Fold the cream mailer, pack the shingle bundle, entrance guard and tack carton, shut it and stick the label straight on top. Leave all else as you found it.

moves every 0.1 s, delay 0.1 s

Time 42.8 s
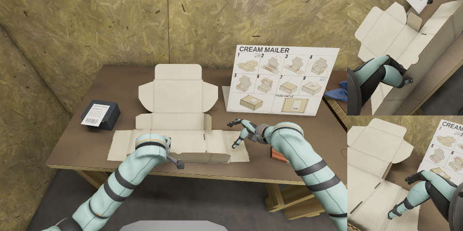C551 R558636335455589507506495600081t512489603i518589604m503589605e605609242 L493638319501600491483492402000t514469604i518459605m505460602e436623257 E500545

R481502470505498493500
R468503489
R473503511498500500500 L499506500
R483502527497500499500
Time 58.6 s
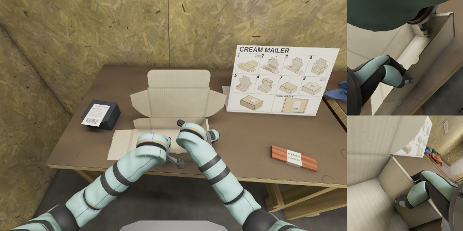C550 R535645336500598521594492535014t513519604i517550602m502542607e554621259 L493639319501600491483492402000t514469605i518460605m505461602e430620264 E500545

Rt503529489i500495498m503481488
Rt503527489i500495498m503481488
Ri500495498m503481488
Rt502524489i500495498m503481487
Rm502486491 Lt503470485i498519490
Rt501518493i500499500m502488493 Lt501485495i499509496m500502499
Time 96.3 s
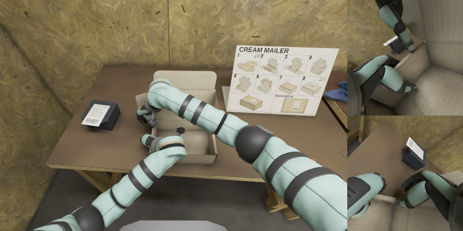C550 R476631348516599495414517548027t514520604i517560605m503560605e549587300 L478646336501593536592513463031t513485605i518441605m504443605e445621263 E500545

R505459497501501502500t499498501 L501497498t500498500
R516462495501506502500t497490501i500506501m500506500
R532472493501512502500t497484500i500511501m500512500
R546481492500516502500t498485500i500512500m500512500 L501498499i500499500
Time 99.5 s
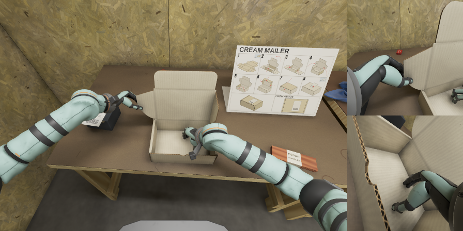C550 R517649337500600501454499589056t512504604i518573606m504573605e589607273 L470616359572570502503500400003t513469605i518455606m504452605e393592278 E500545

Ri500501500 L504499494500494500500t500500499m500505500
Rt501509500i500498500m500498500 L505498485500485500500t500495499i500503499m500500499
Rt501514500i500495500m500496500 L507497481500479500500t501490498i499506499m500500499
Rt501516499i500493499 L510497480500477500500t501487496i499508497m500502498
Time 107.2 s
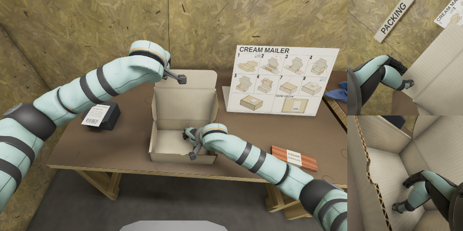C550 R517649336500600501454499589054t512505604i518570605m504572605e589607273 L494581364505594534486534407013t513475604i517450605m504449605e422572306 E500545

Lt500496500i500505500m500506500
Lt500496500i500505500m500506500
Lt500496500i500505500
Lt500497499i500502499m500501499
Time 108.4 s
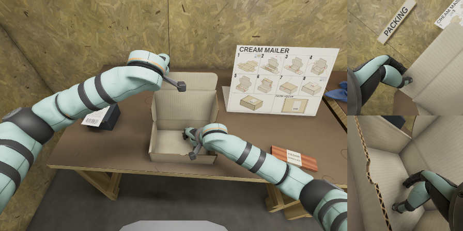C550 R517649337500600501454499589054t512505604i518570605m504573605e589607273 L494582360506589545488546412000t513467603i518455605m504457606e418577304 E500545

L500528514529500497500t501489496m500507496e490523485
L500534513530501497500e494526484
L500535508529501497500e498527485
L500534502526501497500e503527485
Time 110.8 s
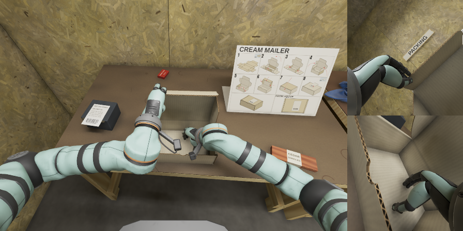C550 R517649337500600501454499589054t512505604i518570605m504572605e589607273 L491584340511557581492582443009t513471604i518449606m502450606e411597288 E500545

L468500503474496502500i500492500m501492500e492501494
L465502506472496502500e495501496
L465504507471496503500e498500499
L467504507472496503500e502499503
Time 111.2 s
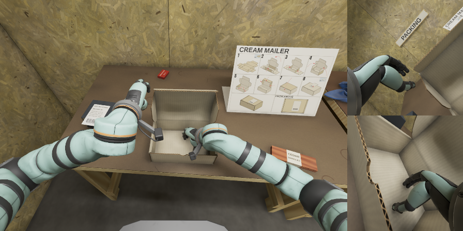C550 R517649337500600501454499589054t512505604i518570605m504572605e589607273 L478585340506582558493558419029t513481605i518440606m503440606e408597286 E500545

L481502504482498502500
L495500501
hold
hold
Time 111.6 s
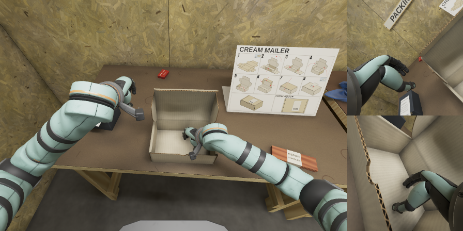C550 R517649337500600501454499589054t512505604i518570605m504572605e589607273 L468587341502594534494534406030t513482605i518440606m503439605e408596286 E500545

L501500501
hold
R502502499 L491508503498501500500t500504500i500496500m500496500
R502488499t501500500i500504500m499502500 L472522508495505500500t500510500i500490500m500490500
R501471500t501498500i500504500m499502500 L459530510493507501500t500515500i500486500m500486500
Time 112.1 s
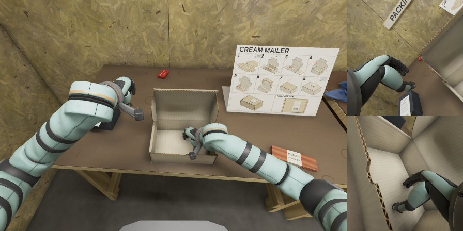C551 R517649336500600501454499589054t512506604i518572605m504573605e589607272 L465590341502595531493532405033t513483605i518437606m503437606e400596281 E500545

R499458499t500497500m500502500 L455531508493507501500t500517500i500484500m500484500
R499455493 L455531507492507501500
R499455485m500501500 L455532508492507501500
R507460478499502501500t500496500i500504500m500504500 L456532510493507501500
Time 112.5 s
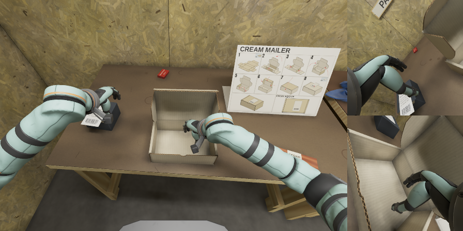C551 R517631334499600501454498589059t513503604i518575605m504575605e592602276 L445605345503598519481520404068t513501605i518421606m503421606e386592267 E500545

R519466470496505503500t500494500i500506500m500506500 L457532510493507501500
R535474471493509505500 L468525507494506501500
R551483479491513505500 L486510503
R562491487491515505500 L498501500
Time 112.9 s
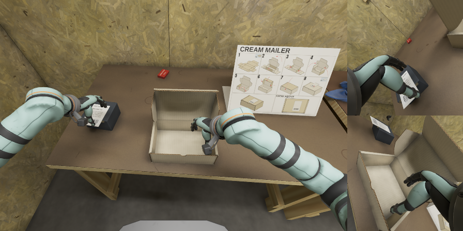C551 R528618322494600495463502593070t512498604i518581605m504581605e605598269 L429617349503599510472510404070t513502605i518420606m503420606e381589262 E500545

R565497492492515504500e541482462
R565501495493515502500e535482461
R565504497494515500500e530480462
R564506499495515499500e524481464 L500499499
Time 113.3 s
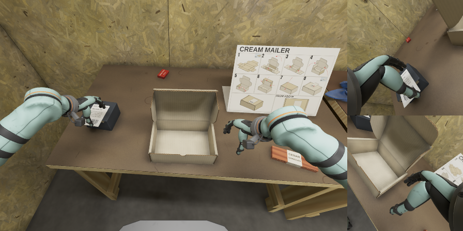C551 R555617319486598487485511598071t512497604i518581605m504581605e620589251 L429617350503599510472510404070t513502605i518420606m503420606e380589262 E500545

R563508500497514498500e518484466
R563510501499514496500e513488469
R563512502500515495500e509492473
R562515502502515494500e505496475
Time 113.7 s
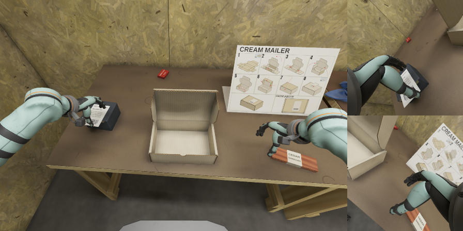C551 R580621319486598486504515599071t512497604i518581605m504581605e626585240 L429617350503599510472510404070t513502605i518420606m503420606e381589262 E500545

R562517502504515492500e501501476
R559520499506515491500e497507476
R556525494508515490500e493514474
R542521493507511492500e493514479
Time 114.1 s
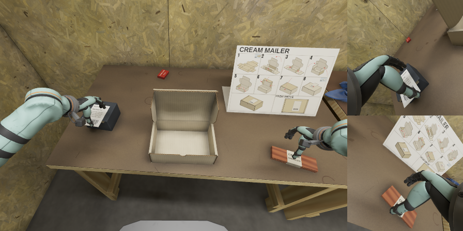C551 R606629320493600493527508596071t512497604i518581605m504581605e626585229 L429618350503599510472510404070t513502605i518420606m503420606e381589263 E500545

R520510495503505495500
hold
hold
hold
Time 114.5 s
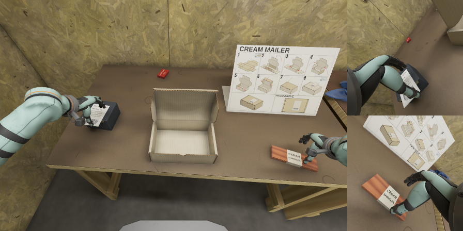C551 R618634318500600499537501593071t512497604i518581605m504581605e625588223 L429617350503599510472510404070t513502605i518420606m503420606e380589263 E500545

hold
hold
L500498497
hold
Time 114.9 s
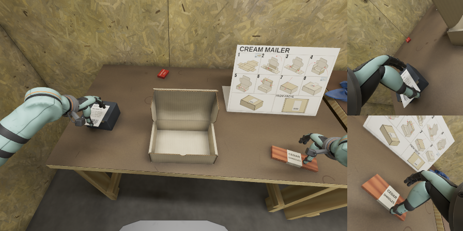C551 R618634318501600499537500593071t512497604i518581605m504581605e625588223 L429617349503599510472510404070t513502605i518420606m503420606e380589263 E500545

L499499498
hold
hold
R499509500
R499519501501500501500
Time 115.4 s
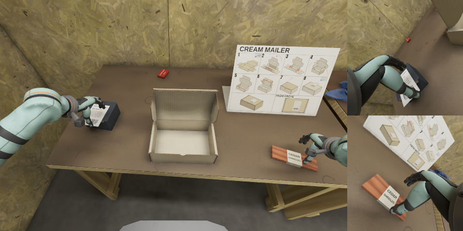C551 R618634318501600499537500593071t512497604i518581605m504581605e625588223 L429617349503599510472510404070t513502605i518420606m503420606e380589262 E500545

R500522501
R500523500t500504500i500497500m500497500
R499521499t500507500i500495500m500495500
R499518499i500495500m500495500
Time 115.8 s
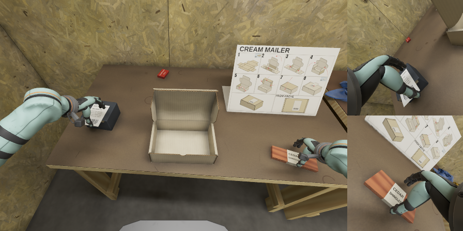C551 R618645319499600500537500593068t513499604i518579605m504580605e621594224 L429617349503599510472510404070t513502605i518420606m503420606e380589262 E500545

R500510499t500506500i500495500m500495500
Rt500506500i500495500m500495500
Rt500506500i500495500m500495500
Rt500506500i500495500m500495500
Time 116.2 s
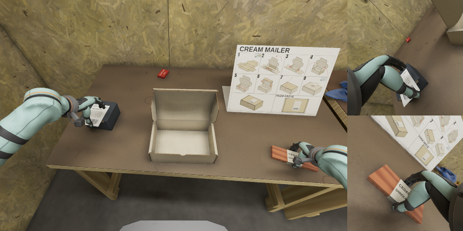C551 R618650319500600500537500593056t513505604i518574605m504574605e620596224 L429617349503599510472510404070t513502605i518420606m503420606e380589262 E500545

Rt500501500i500499500m500498500
Rt500506500i500496500
R500496499t501513500i500493500m500497500
R499485499t501519498i500489499m500495499
R496474500t501517498
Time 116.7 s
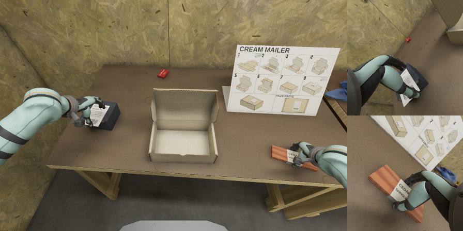C551 R618648318500600500537500593051t513508605i518571605m504572605e620594223 L429617349503599510472510404070t513502605i518420606m503420606e380589262 E500545

R480476502t501517498i500488499m500493499
R461483504500500501500
R449486502
R444486499500499501500
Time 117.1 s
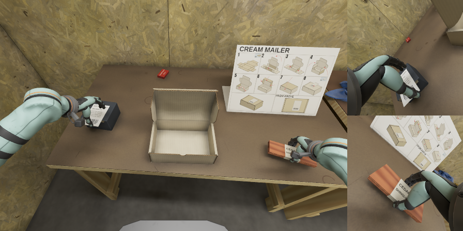C551 R609640320499600500537500593050t513509605i518571605m504572605e620595226 L429617349503599510472510404070t513502605i518420606m503420606e380589262 E500545

R443483495500498501500
R444480491499498501500 L500498499
R446477489499497501500
R447476489500496501500
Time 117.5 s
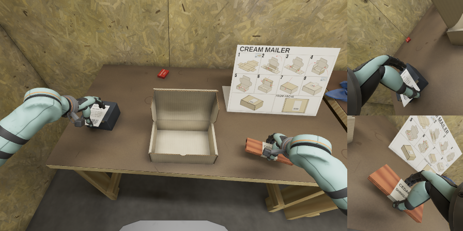C551 R581632318498600500535501594050t513509605i518571605m504572605e612605235 L429617349503599510472510404070t513502605i518420606m503420606e380589262 E500545

R446478493500496501500
R444481499499495501500
R443485506499494500500
R444489512500494500500
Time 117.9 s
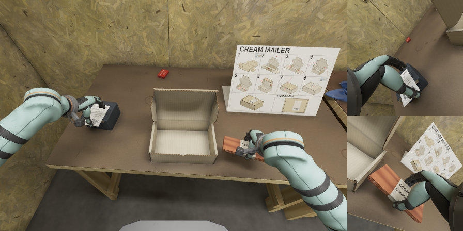C551 R560624316497600500529501596050t513509605i518571605m504572605e601612246 L429617349503599510472510404070t513502605i518420606m503420606e380589262 E500545

R444493516500494500500
R445496518500493500500e462499535
R446499521501492500500e470492536
R448501524501491500500e473488536
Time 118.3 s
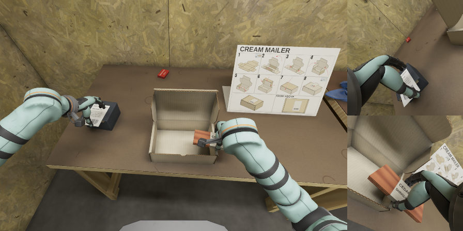C551 R535621324499600499520501598050t513509605i518571605m504572605e582616262 L429617349503599510472510404070t513502605i518420606m503420606e381589262 E500545

R449503526501491500500e474486535
R454503525501491500500e476483531
R473502515e487488519
R492500504
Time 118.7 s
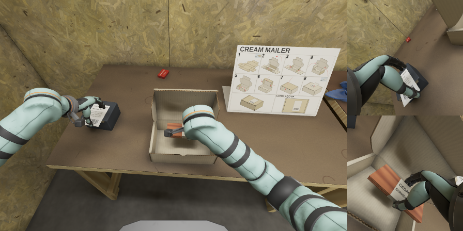C551 R510623336500600500506500600050t513509605i518571605m504572605e568609279 L429617349503599510472510404070t513502605i518420606m503420606e381589262 E500545

R502499499500499501500
hold
hold
hold
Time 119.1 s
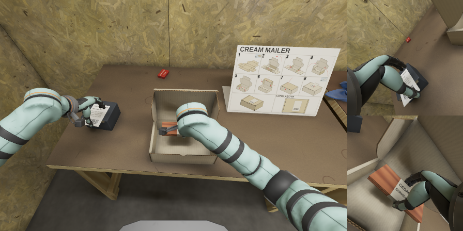C551 R510623336500600500505500600050t513509605i518571605m504572605e569609279 L429617349503599510472510404070t513502605i518420606m503420606e381589262 E500545

hold
R500513501
R500528503
R501533503
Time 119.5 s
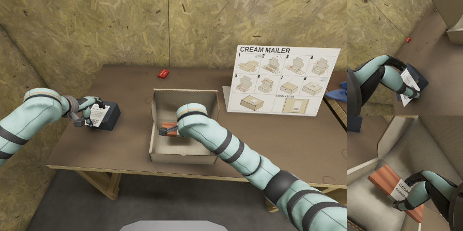C551 R510626337500600500505500600050t513509605i518571605m504572605e569609279 L429617349503599510472510404070t513502605i518420606m503420606e381589262 E500545

R500532502
R500531501e506500498
R501528500e505500499
R501521499e503501498
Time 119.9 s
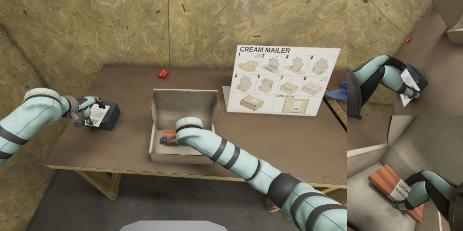C551 R509641338500600500505500600050t513509605i518571605m504572605e572610277 L429617349503599510472510404070t513502605i518420606m503420606e381589262 E500545

R501513499t500513499i499491500m500495500e501501499
R501505499t500504500i500497500m500498500
R501500499t500499500i500501500m500501500
Rt500499500i500501500m500501500
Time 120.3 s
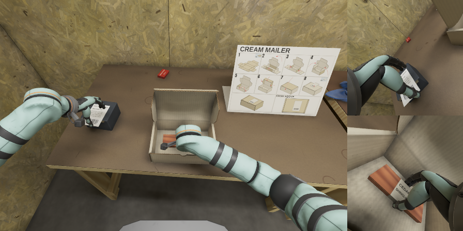C551 R509648338500600500505500600051t513508605i518571605m504572606e573610276 L429617349503599510472510404070t513502605i518420606m503420606e381589262 E500545

Rt500499500i500502500m500502500
Rt500498500i500502500m500503500
Rt500494500i500505500m500506500
Rm500504500
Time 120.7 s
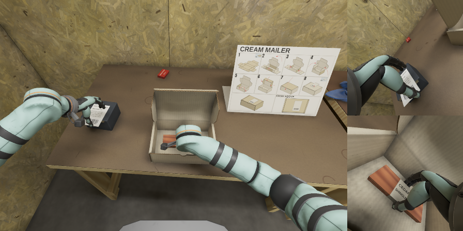C551 R509648338500600500505500600055t513506605i518574605m504574606e573610276 L429617349503599510472510404070t513502605i518420606m503420606e381589262 E500545

hold
hold
hold
hold
R501484499 L477491499
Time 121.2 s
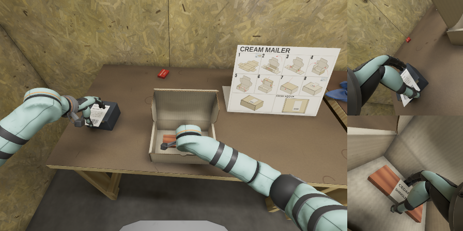C551 R509648338500600500505500600064t513501605i518578605m504578606e573610276 L429617349503599510472510404070t513502605i518420606m503420606e381589262 E500545

R501470499 L452485499e483481484
R500462496 L444483499e483480483
R499459492 L448484499e486481487
R500460482 L469489499e493489494
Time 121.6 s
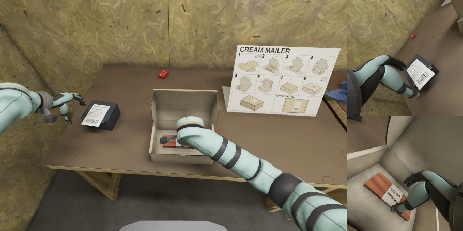C551 R509635337500600500505500600064t513501605i518578605m504578606e572609277 L409612349503599510472510405070t513502605i518420606m503420606e375582256 E500545

R503462472501500500500t500502500i500497500m500498500 L491495500
R515463471503499504500t500508500i500492500m500492500 L501497500
R528463476505498507500t500511500i500488500m500488500e520507484
R540463485506497510500t500511500i500488500m500488500e536500486
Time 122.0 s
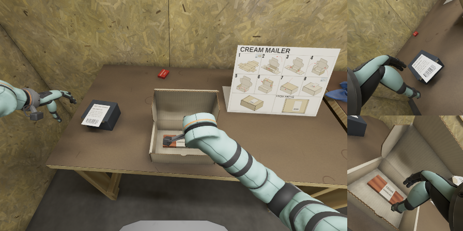C551 R515617326494600505503495600051t513507605i518570605m504571606e574614271 L404610350503599510472510404070t513502605i518420606m503420606e373579254 E500545

R547463493506497512500t500509500i500495500m500495500e546494487
R550462500504497512500t500503500i500496500m500496500e546488488
R549462506502497512500t500503500e542485491
R548462511500498511500t500501500e537482496
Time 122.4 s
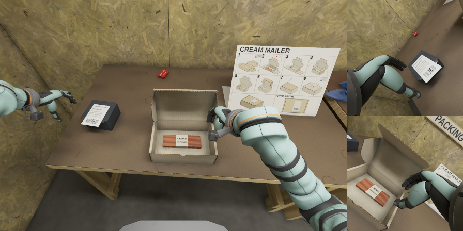C551 R532602325477597511500489599037t513514605i518564605m504564606e588611266 L404610350503599510472510404070t513502605i518420606m503420606e372580255 E500545

R546463516499499510500t500507499i500494499m500496499
R544464524496501510500t500501500i500499500m500499500
R542466529494502510500i500501500
R539468534492503509500e512471521
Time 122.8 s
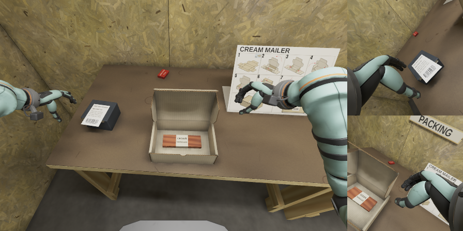C551 R554585336460591506501494600032t513517605i518561605m504562605e605598268 L404610350503599510472510404070t513502605i518420606m503420606e372579255 E500545

R536470539490504508500e506468527
R533472543488506508500e503463531
R532474545487507507500e499459533
R532475545485509506500e494454534
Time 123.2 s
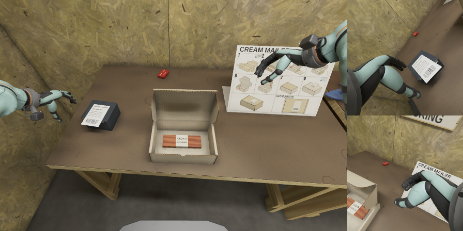C551 R568574351449586494507511599034t513516605i518562605m504562606e607586278 L404610350503599510472510404070t513502605i518420606m503420606e372579254 E500545

R533476544483511505500e488449535
R532477539483512504500
R531478534483512503500
R524484523487510502500
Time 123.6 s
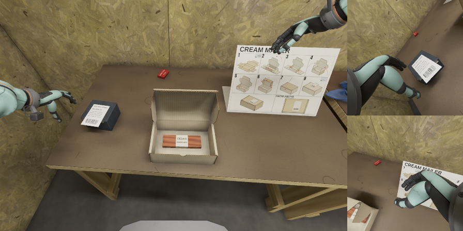C551 R582563370439577481519537591034t513516605i518563605m504562606e603564292 L404610349503599510472510404070t513502605i518420606m503420606e372579254 E500545

R510493508
R502499500499502498500
hold
hold
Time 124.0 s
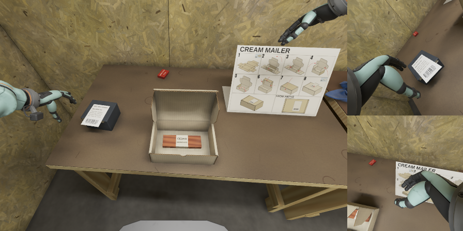C551 R587560374437574479524545586034t513516605i518563605m504562606e598551298 L404610349503599510472510404070t513502605i518420606m503420606e372579254 E500545

hold
R499499499
R499499498
R499499498
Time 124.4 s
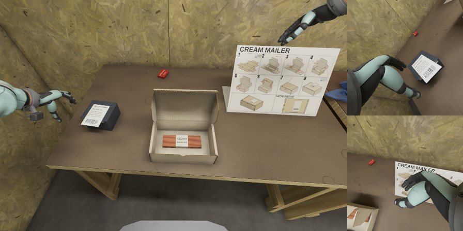C551 R586560374437575479525545586034t513516605i518563605m504562606e598551298 L404610349503599510472510404070t513502605i518420606m503420606e372579254 E500545

hold
hold
hold
R500499498 B501495503
B503485507
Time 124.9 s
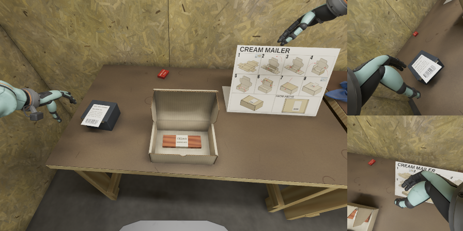C551 R586560374437575479525545586034t513516605i518563605m504562606e598551298 L404610349503599510472510404070t513502605i518420606m503420606e372579254 E500545

B505474512
B507465517
B508456521
B510449524
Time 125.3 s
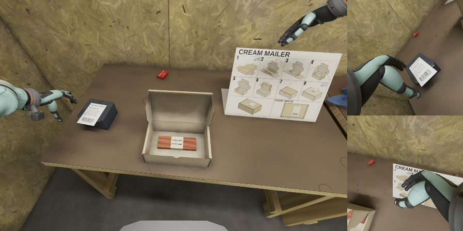C551 R587560374437575479525545586034t513516605i518563605m504562606e599551298 L405610350503599510472510405070t513502605i518420606m503420606e373579255 E500545

B512444527
B512440529
B513436531
B513436531
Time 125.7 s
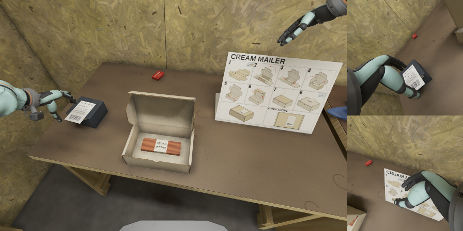C551 R586560374437575479525545586034t513516605i518563605m504562606e596551296 L404611350503599510472510404070t513502605i518420606m503420606e370579255 E500545

B513437530
B512440529
B512444527
B510450524
